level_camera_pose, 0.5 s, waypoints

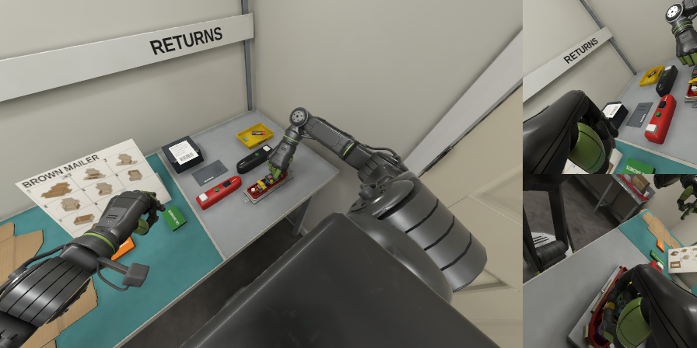R 72 559 430, -5 100 -7, -63 -9 -77, 1, tips 18 34 106, 19 57 108, 7 44 67, -10 42 59, -22 41 53. L -251 413 215, 6 88 48, -8 48 -87, 0, tips 21 -44 80, 17 -47 124, 6 -44 74, -10 -40 66, -22 -38 60. Base. Head -39 52. Camera 593, 0 78 62, 100 0 0
R518640357495600493437491423001t500500500i500500500m500500500r500500500l500500500 L437603304506588548492548413000t500500500i500500500m500500500r500500500l500500500 B500500500 E500500

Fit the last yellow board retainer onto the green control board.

R518640358495600493437491423012t500494501i498509499m500500504r500499504l501498502 Li500499500l500499501
